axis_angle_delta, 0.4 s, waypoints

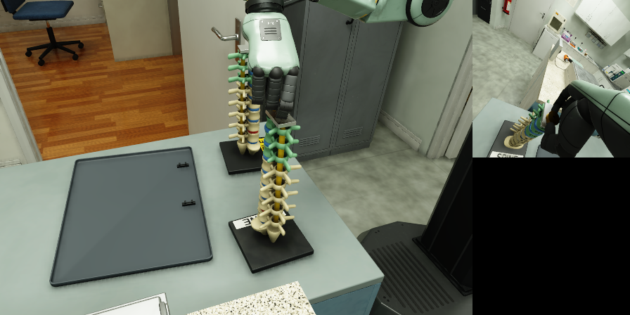R 712 70 341, 0 0 -100, 25 97 0, 10, tips 22 35 128, 23 77 130, 8 52 83, -13 48 74. Base. Camera 974 610 686, -26 -75 -60, -95 32 0

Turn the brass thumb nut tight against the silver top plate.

position: -0.1 -0.2 -0.3; rotation: 0.00 0.00 -1.00 36.0; gripper: 0.0; thumb: 0.1 1.2 -0.4; index: 0.2 -1.2 -0.5; middle: 0.0 0.0 -0.6; ring: 0.0 0.1 -0.3
base: 0.0 0.0 0.0
